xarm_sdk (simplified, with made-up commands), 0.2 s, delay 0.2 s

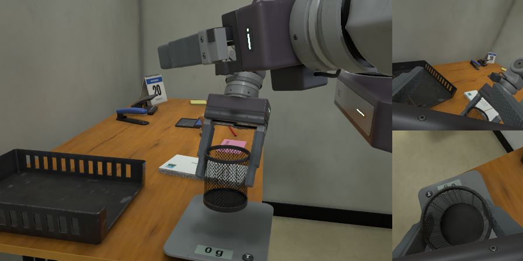R 394 199 116, 11 51 -85, 98 -20 0, 79. L 392 382 345, 64 -75 -17, -75 -66 9, 110. Camera 340 787 372, 17 -94 -28, -98 -19 2
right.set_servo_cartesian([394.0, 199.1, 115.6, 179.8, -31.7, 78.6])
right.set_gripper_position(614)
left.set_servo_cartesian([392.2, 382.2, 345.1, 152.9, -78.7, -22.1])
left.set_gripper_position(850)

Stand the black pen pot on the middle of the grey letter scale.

right.set_servo_cartesian([393.0, 200.7, 111.3, 179.8, -31.8, 79.1])
right.set_gripper_position(537)
left.set_servo_cartesian([392.3, 381.8, 345.2, 153.0, -78.7, -22.2])
